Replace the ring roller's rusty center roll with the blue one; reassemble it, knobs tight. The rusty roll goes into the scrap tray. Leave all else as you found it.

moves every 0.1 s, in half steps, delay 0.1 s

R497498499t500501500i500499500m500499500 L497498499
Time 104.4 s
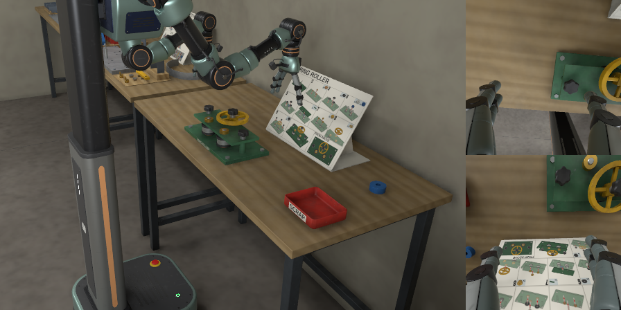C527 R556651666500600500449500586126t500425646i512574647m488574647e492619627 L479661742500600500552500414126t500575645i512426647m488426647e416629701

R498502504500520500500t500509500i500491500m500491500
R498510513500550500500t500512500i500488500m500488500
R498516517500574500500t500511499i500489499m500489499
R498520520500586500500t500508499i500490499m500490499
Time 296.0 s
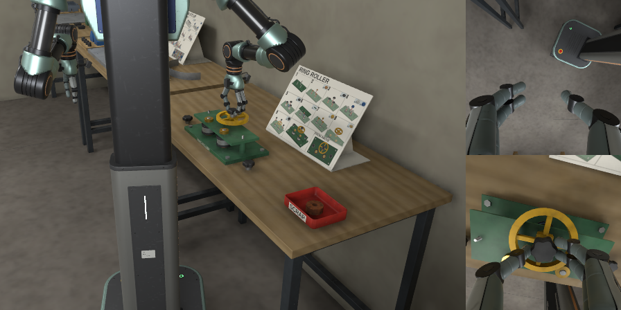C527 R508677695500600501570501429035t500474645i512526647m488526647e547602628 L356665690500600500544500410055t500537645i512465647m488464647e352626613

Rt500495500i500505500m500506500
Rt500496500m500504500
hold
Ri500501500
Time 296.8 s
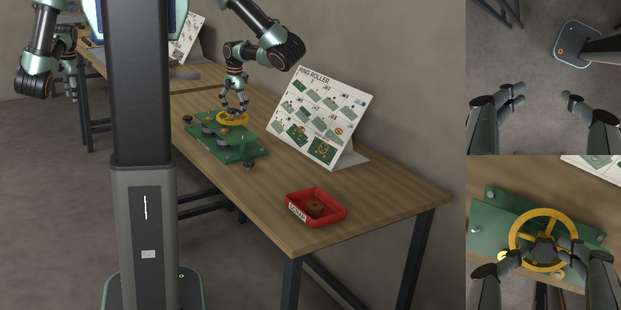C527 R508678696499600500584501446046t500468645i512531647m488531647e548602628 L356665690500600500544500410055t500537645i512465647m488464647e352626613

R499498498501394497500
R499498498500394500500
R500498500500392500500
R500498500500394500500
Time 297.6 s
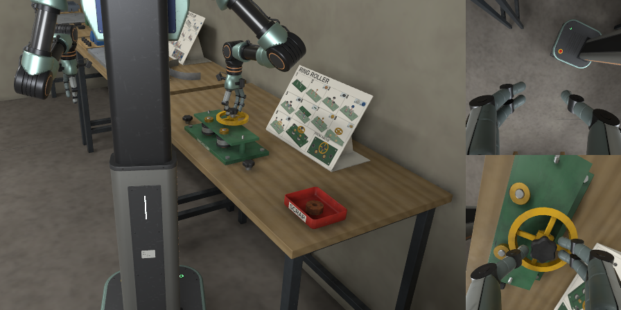C527 R508677695500600501550499587046t500468645i512531647m488531647e547602628 L356665690500600500544500410055t500537645i512465647m488464647e352626613

R500498500499394498500
R500498500500396500500
R499498498500396500500
R499498498500394500500
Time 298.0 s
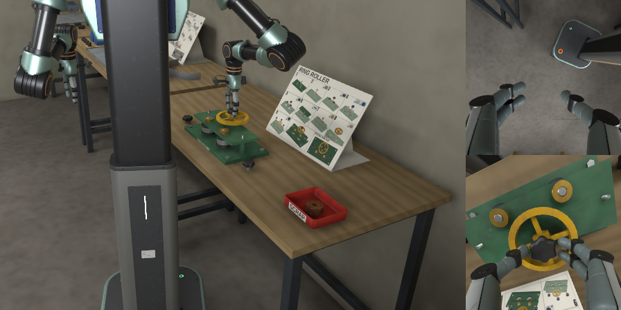C527 R508677695500600501462499592046t500468645i512531647m488531647e548601628 L356665690500600500544500410055t500537645i512465647m488464647e352626613

R499498498500396500500
R499498498499394498500
R500498500501394497500
R498498501502396499500
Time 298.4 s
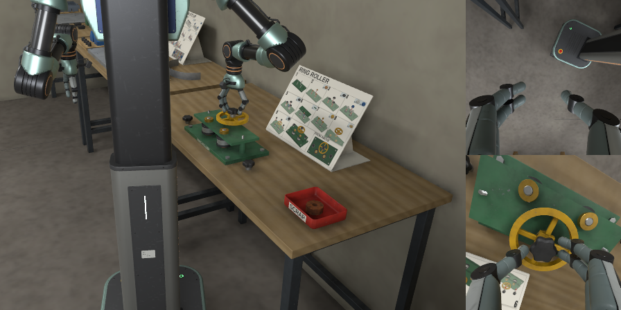C527 R508677695500600500411500546046t500468645i512531647m488531647e548602628 L356665690500600500544500410055t500537645i512465647m488464647e352626613

R499500498500394500500
R499500498500394500500
R500498500499394498500
R500498500499396498500
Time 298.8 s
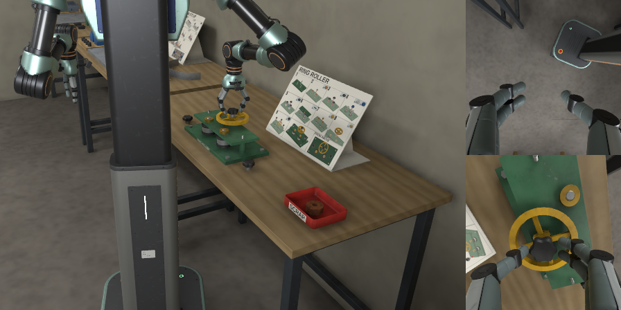C527 R508677695500600501405500468046t500468645i512531647m488531647e548601628 L356665690500600500544500410055t500537645i512465647m488464647e352626613

R499498498500396500500
R499500498500396500500
R499500498500402500500
R499498498502438499500
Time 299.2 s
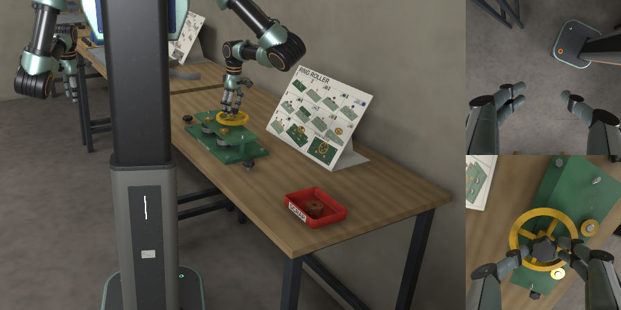C527 R508677695500600500456500410046t500468645i512531647m488531647e548602628 L356665690500600500544500410055t500537645i512465647m488464647e352626613

R499498498502478499500
hold
hold
Rt500504500i500496500m500495500
Rt500505500i500495500m500494500
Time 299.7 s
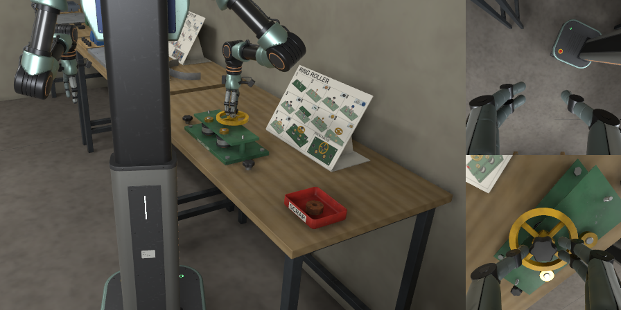C527 R508677695500600501474501404045t500468645i512531647m488531647e547602628 L356665690500600500544500410055t500537645i512465647m488464647e352626613

Rt500505500i500495500m500494500
Rt500505500i500495500m500494500
Rt500505500i500495500m500494500
Rt500499500i500495500m500499499
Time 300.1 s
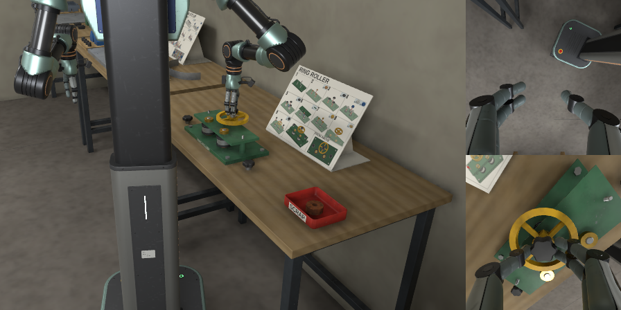C527 R508677695500600501473501404033t500474646i512525647m488524647e547602628 L356665690500600500544500410055t500537645i512465647m488464647e352626613

Rt500505498i500496499m500495498
Rt500515495i500490497m500488496
Rt500524491i500484494m500482494
Rt500525490i500482493m500481493
R500498500500508500500i500481493m500480493
R500498500500544500500
R499498498500584500500
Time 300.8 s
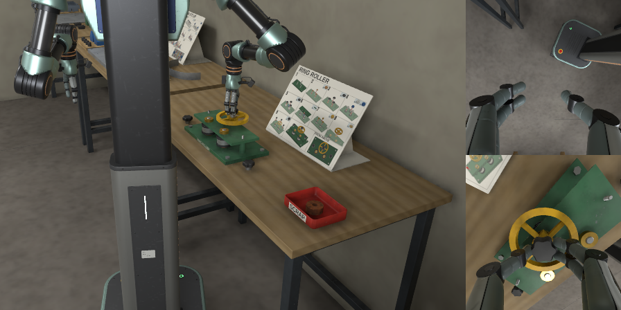C527 R508677695500600501471501404030t500476645i512523646m488523646e547602628 L356665690500600500544500410055t500537645i512465647m488464647e352626613

R499498498500600500500
R499498498501606502500
R499498498501606502500
R499498498498604501500
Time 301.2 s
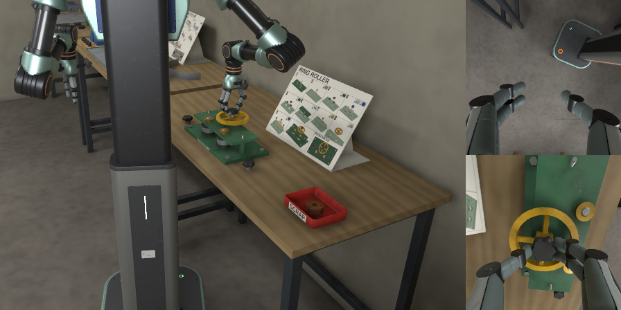C527 R508677695500600501410500455030t500476645i512523646m488523646e547602628 L356665690500600500544500410055t500537645i512465647m488464647e352626613

R499498498498604501500
R499498498500606500500
R499498498500608500500
R499498498501604502500
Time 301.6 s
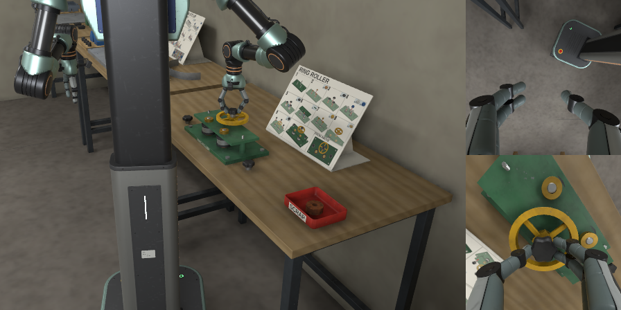C527 R509677696500600500403500524030t500476645i512523646m488523646e547602628 L356665690500600500544500410055t500537645i512465647m488464647e352626613

R499498498501606502500
R499498498500606500500
R499498498500608500500
R497498499501606502500
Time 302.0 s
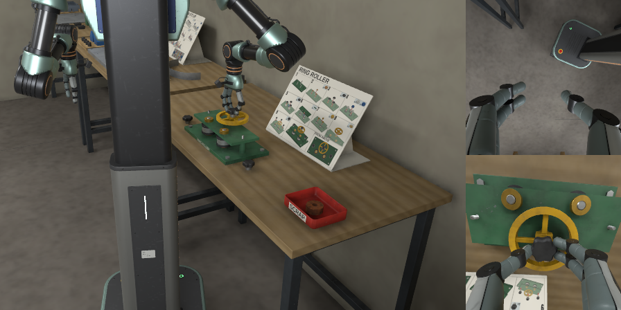C527 R509677695500600500450500586030t500476645i512523646m488523646e547602628 L356665690500600500544500410055t500537645i512465647m488464647e352626613

R497498499501608502500
R499498498500606500500
R497498499500606500500
R497498499500606500500
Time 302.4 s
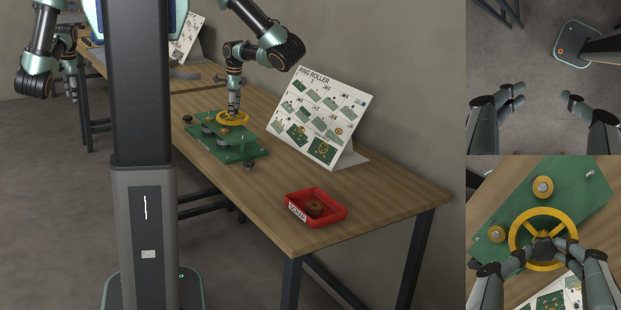C527 R509677695500600500538500593030t500476645i512523646m488523646e547602628 L357665690500600500544500410055t500537645i512465647m488464647e352626613

R497498499501604502500
R497498499503608501500
R497498499502606499500
R498498501500606500500
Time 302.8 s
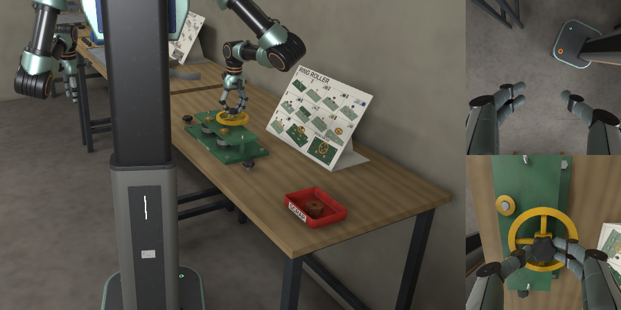C527 R509677695500600501588500547030t500476645i512523646m488523646e547602628 L357665690500600500544500410055t500537645i512465647m488464647e352626613

R500498500500606500500
R500498500500606500500
R500498500500608500500
R500498500501600502500
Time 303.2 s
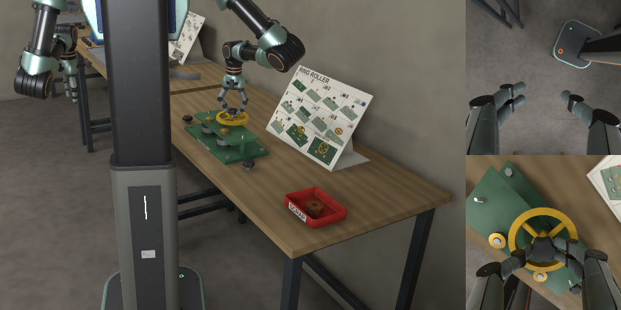C527 R508677695500600500595500469030t500476645i512523646m488523646e547602628 L356665690500600500544500410055t500537645i512465647m488464647e352626613

R500498500500562500500
hold
hold
hold
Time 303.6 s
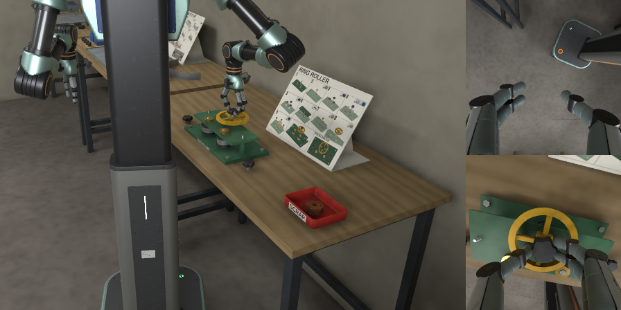C527 R508677695500600500570500428030t500476645i512523646m488523646e547602628 L356665690500600500544500410055t500537645i512465647m488464647e352626613

Rt500512496i500490497m500490497
Rt500501500i500499500m500499500
Rt500499500i500501500m500501500
Rt500498500i500502500m500502500
Rt500497500i500503500m500503500
Rt500495500i500506500m500506500
Ri500505500m500505500
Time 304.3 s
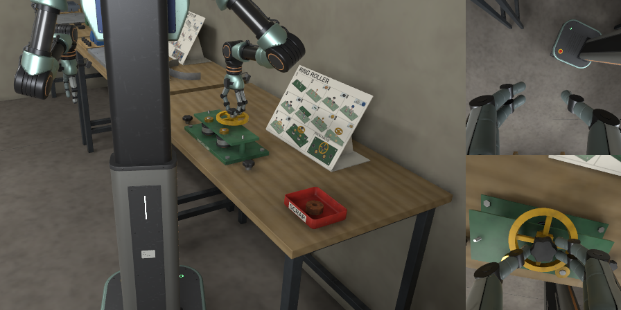C527 R509677695500600500570500429039t500471645i512528647m488528647e547602628 L356665690500600500544500410055t500537645i512465647m488464647e352626613

Rt500497500i500503500
Rm500501500
hold
R499498498500476500500
R499498498502434499500
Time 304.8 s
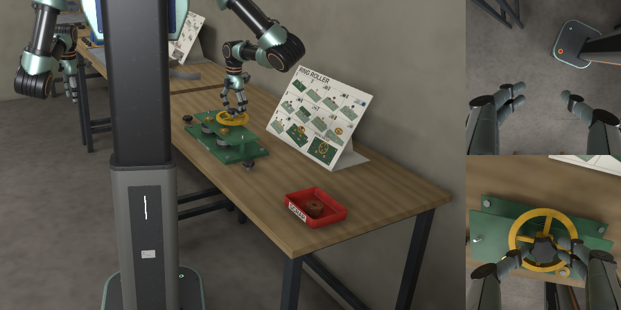C527 R509677695500600500572500430045t500469645i512531647m488531647e547602628 L356665690500600500544500410055t500537645i512465647m488464647e353626613

R499498498502406499500
R499498498500396500500
R499498498500394500500
R500500500500394500500
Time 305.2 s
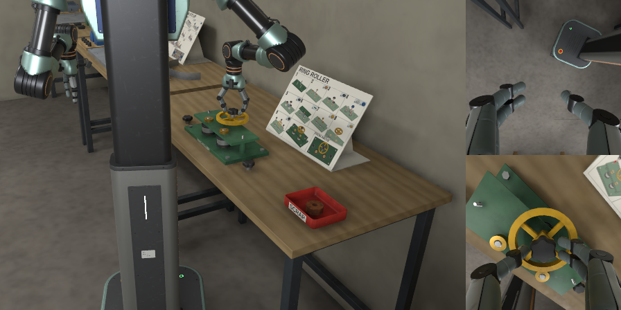C527 R508677695500600501599500483045t500469645i512531647m488531647e547602628 L356665690500600500544500410055t500537645i512465647m488464647e353626613

R498500501499396498500
R498498501499394498500
R499498498500394500500
R499498498500396500500
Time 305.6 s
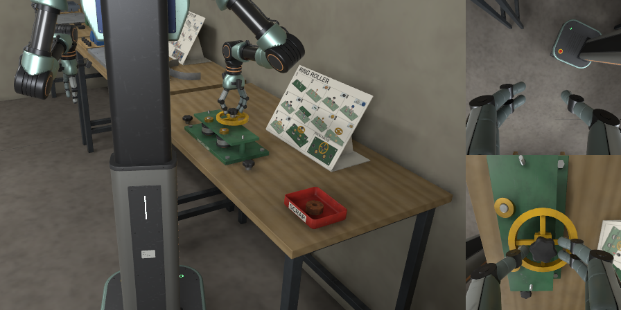C527 R508677696500600500574500567045t500469645i512531647m488531647e547602628 L356665690500600500544500410055t500537645i512465647m488464647e353626613

R501500497500394500500
R499500498500396500500
R499498498500394500500
R500498500502394499500
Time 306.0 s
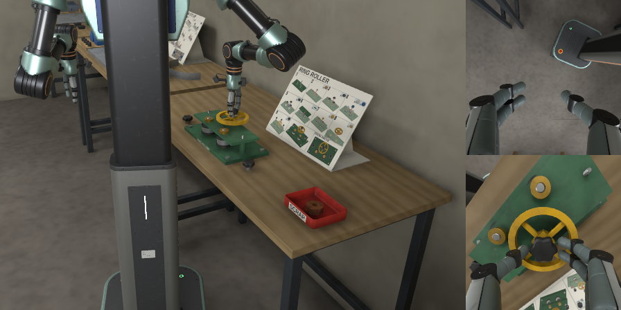C527 R508677695500600500512500599045t500469645i512531647m488531647e547602628 L356665690500600500544500410055t500537645i512465647m488464647e352626613

R500498500502394499500
R499498498499392498500
R499498498499394498500
R499500498500396500500
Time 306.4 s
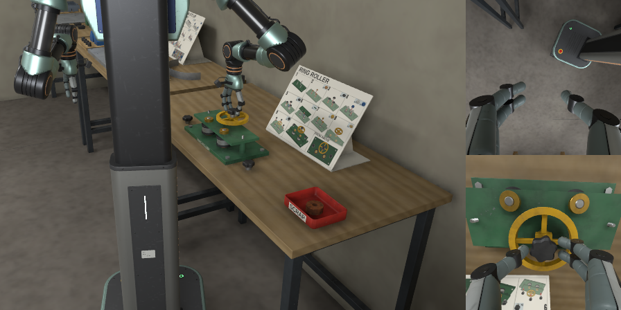C527 R509677695500600501436499577045t500469645i512531647m488531647e547602628 L356665690500600500544500410055t500537645i512465647m488464647e352626613

R499500498500396500500
R500498500500394500500
R500498500502392499500
R499498498501394497500
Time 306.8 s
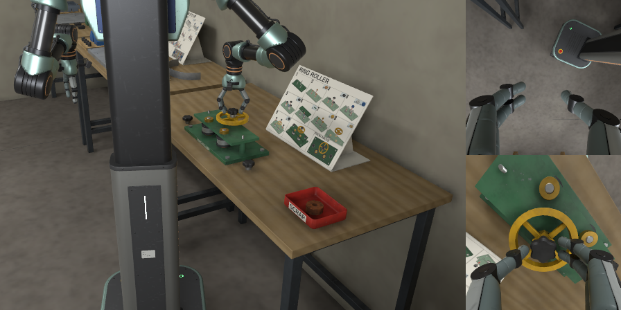C527 R508677695499600501400499508045t500469645i512531647m488531647e548601628 L356665690500600500544500410055t500537645i512465647m488464647e352626613

R499498498499394498500
R498498501500396500500
R500500500500396500500
R499500498499394498500
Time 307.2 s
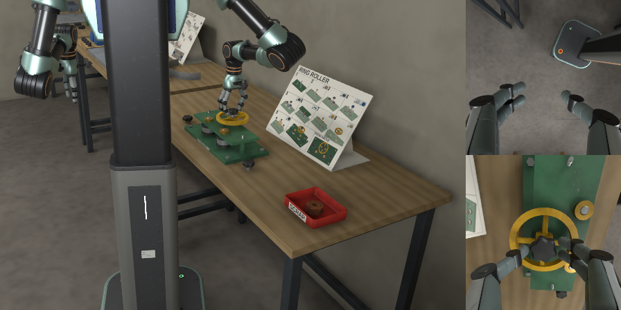C527 R508677696500600501425500434045t500469645i512531647m488531647e548602628 L356665690500600500544500410055t500537645i512465647m488464647e352626613

R499498498500418500500
R499498498500462500500
hold
hold
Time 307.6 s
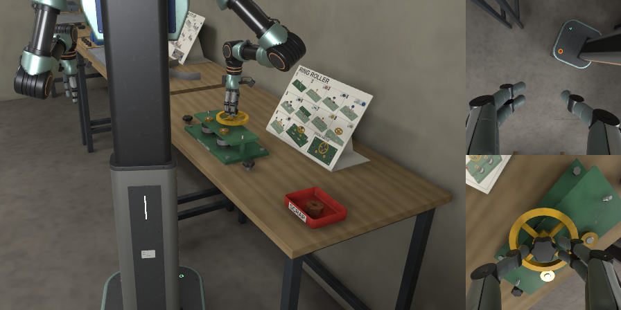C527 R508677695500600500473500404045t500469645i512531647m488531647e547602628 L356665690500600500544500410055t500537645i512465647m488464647e352626613

R499498498502500499500
hold
hold
R500500500t500504500i500495500m500495500
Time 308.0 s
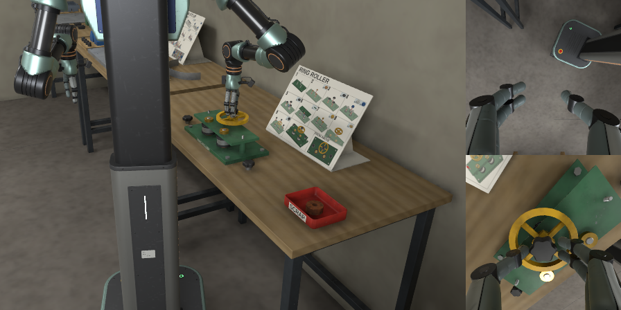C527 R508677695500600501474501404045t500469645i512531647m488531647e547602628 L356665690500600500544500410055t500537645i512465647m488464647e352626613

hold
Rt500504500i500495500m500495500
Rt500504500i500495500m500495500
Rt500504500i500495500m500495500
Rt500504501i500499500m500499500
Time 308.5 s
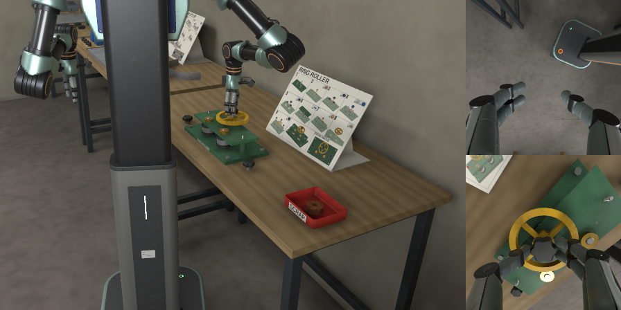C527 R508677695500600501473501404034t500474645i512525647m488525647e547602628 L356665690500600500544500410055t500537645i512465647m488464647e352626613

Rt500504499i500496499m500496499
Rt500514495i500489496m500489496
Rt500522491i500482494m500481494
Rt500523490i500480493m500480493
R499498498500524500500t500524490i500480493m500480493
R499498498500566500500
R499498498501596502500
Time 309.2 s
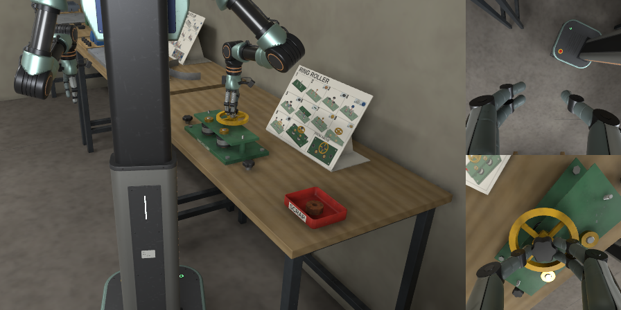C527 R508677695500600501460501409030t500476645i512523646m488524646e547602628 L356665690500600500544500410055t500537645i512465647m488464647e352626613

R499498498501604502500
R499498498500608500500
R499498498500608500500
R499496498501606502500
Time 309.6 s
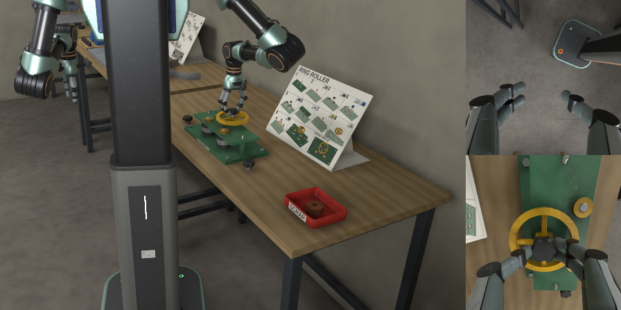C527 R509678695500600501410501455030t500476645i512523646m488524646e547602628 L356665690500600500544500410055t500537645i512465647m488464647e352626613

R499498498501604502500
R499498498500606500500
R499496498500608500500
R499498498501606502500
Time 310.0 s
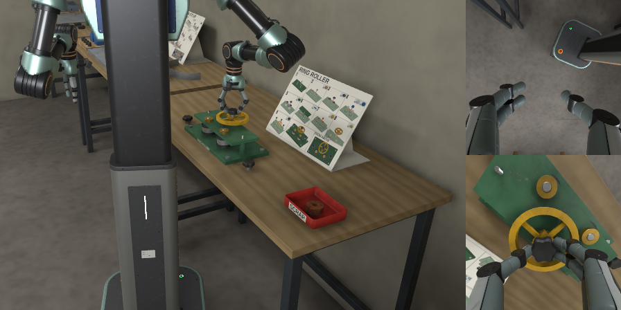C527 R509678695500600501406500533030t500476645i512523646m488524646e547602628 L356665690500600500544500410055t500537645i512465647m488464647e352626613

R499498498501606502500
R499498498501608502500
R497498499500606500500
R497498499500606500500
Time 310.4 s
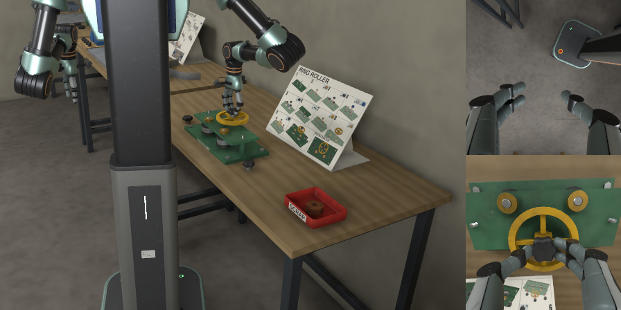C527 R509678695500600501459499591030t500476645i512523646m488524646e547602628 L356665690500600500544500410055t500537645i512465647m488464647e352626613

R497496499501606502500
R499498498501606502500
R498498501501604502500
R498496501500604500500
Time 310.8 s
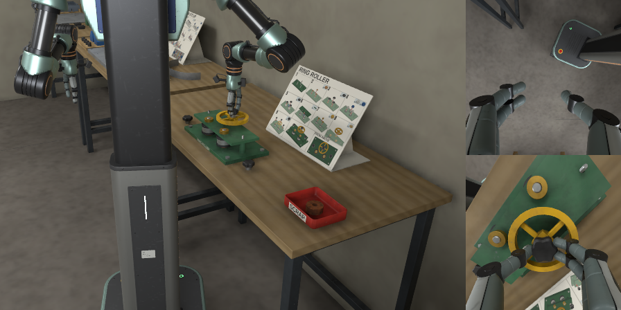C527 R509678695500600501538500592030t500476645i512523646m488524646e547602628 L357665690500600500544500410055t500537645i512465647m488464647e352626613

R500498500500606500500
R500498500500606500500
R500498500500606500500
R500498500500606500500
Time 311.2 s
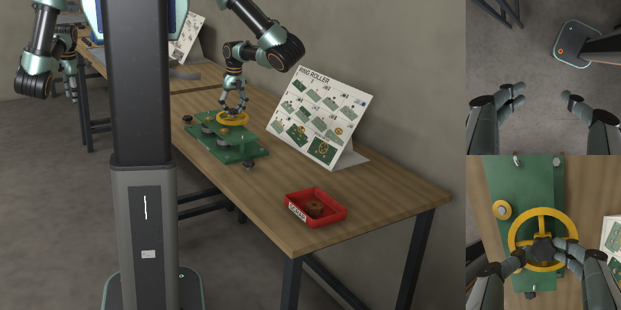C527 R508678695500600500593500537030t500476645i512523646m488524646e547602628 L356665690500600500544500410055t500537645i512465647m488464647e352626613

R500498500502608499500
R500498500502606499500
R500498500501606502500
R500498500501584502500
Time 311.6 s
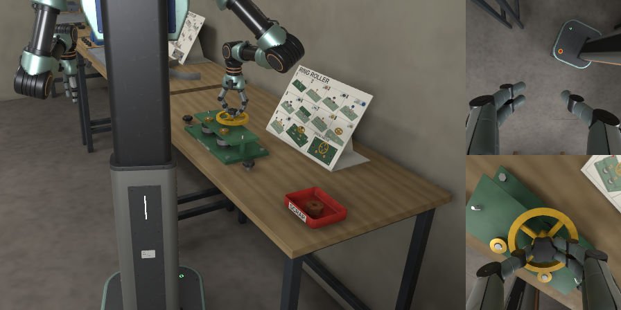C527 R508678695500600501591500459030t500476645i512523646m488524646e546603627 L356665690500600500544500410055t500537645i512465647m488464647e352626613

R500496500500540500500
hold
hold
R499498498500500500500t500518494i500485496m500485496
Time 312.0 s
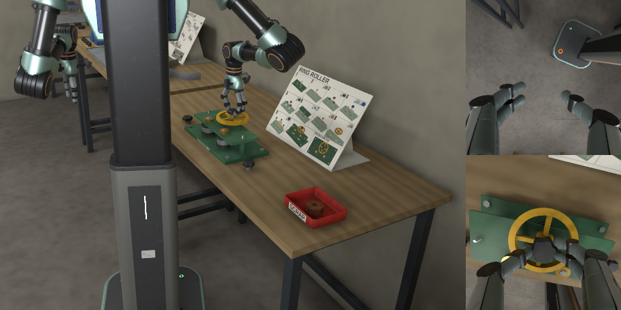C527 R508678695500600501570501428030t500476645i512523646m488524646e547602628 L356665690500600500544500410055t500537645i512465647m488464647e352626613

Rt500506498i500495499m500495499
Rt500499500i500501500m500501500
R500498500t500498500i500502500m500502500
Rt500497500i500503500m500503500
Rt500496500i500504500m500504500
Rt500495500i500505500m500505500
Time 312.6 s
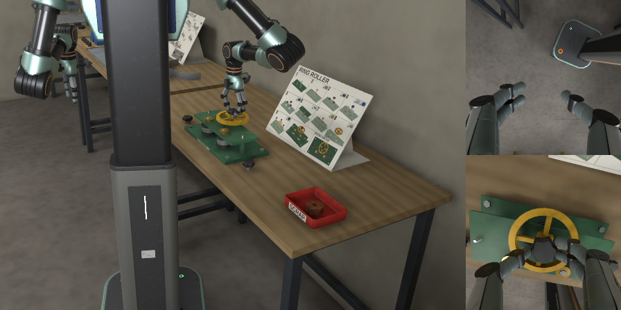C527 R508678695500600501570501428036t500473645i512526647m488526647e547602628 L356665690500600500544500410055t500537645i512465647m488464647e353626613

R499498498
Rm500502500
hold
R499498498500494500500
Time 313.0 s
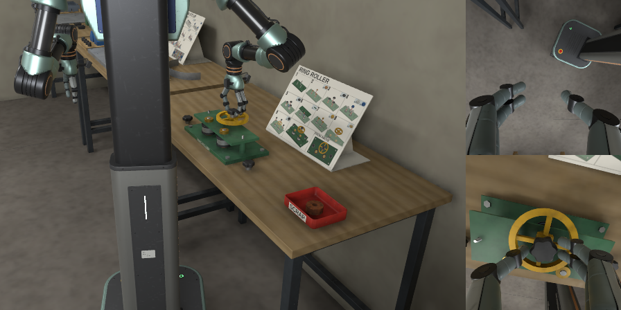C527 R508677695500600501570501428045t500469645i512531647m488531647e547602628 L356665690500600500544500410055t500537645i512465647m488464647e353626613

R499498498500456500500
R499500498500416500500
R499500498500400500500
R500498500502398499500
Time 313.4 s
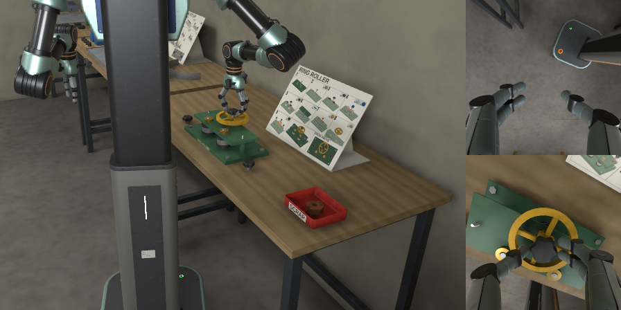C527 R508678695500600500589501455045t500468645i512531647m488531647e547602628 L356665690500600500544500410055t500537645i512465647m488464647e353626613

R500498500502394499500
R499498498499396498500
R499498498499398498500
R499500498500398500500
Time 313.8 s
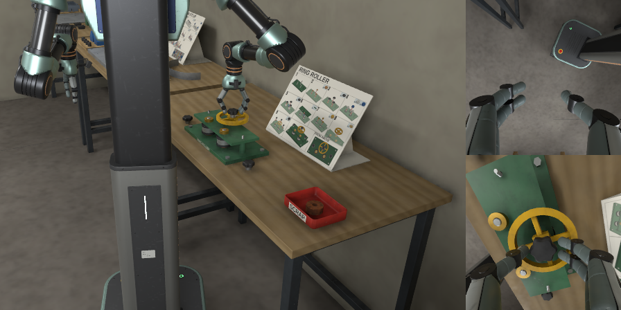C527 R509677695500600501595500531045t500468645i512531647m488531647e547602628 L356665690500600500544500410055t500537645i512465647m488464647e352626613

R500500500500398500500
R500498500500398500500
R499498498500396500500
R499498498500398500500
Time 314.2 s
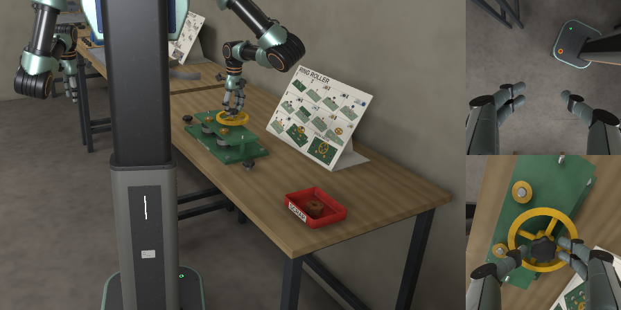C527 R509677695500600501545500589045t500468645i512531647m488531647e547602628 L356665690500600500544500410055t500537645i512465647m488464647e352626613

R499498498502398499500
R499500498502398499500
R499500498499396498500
R498498501499404498500
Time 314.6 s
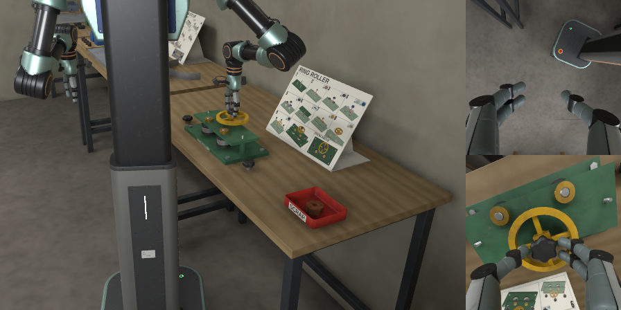C527 R509678695500600501459499591045t500468645i512531647m488531647e547602628 L356665690500600500544500410055t500537645i512465647m488464647e352626613

R500498500500442500500
R500498500500480500500
hold
hold
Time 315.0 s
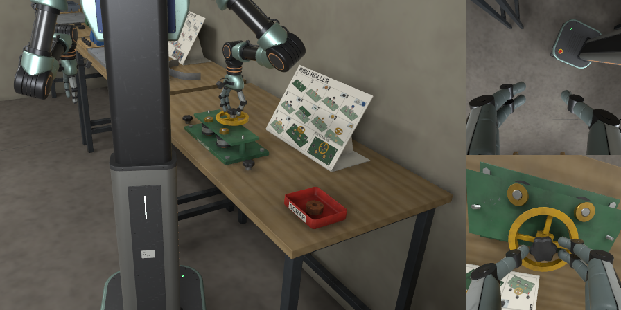C527 R508677695500600501429500571045t500468645i512531647m488531647e547602628 L356665690500600500544500410055t500537645i512465647m488464647e352626613

Rt500504501i500495500m500495500
hold
Rt500505500i500495500m500495500
Rt500506500i500495500m500495500
